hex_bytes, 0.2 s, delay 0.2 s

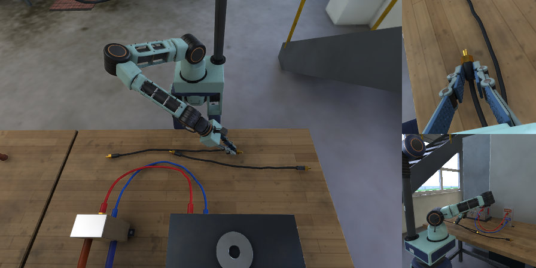R 117 806 415, 62 78 -9, -16 1 -99, 19. Base. Camera 865, -2 85 53, 100 3 0

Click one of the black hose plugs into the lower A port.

99372F8A17237F890EFFA800800800
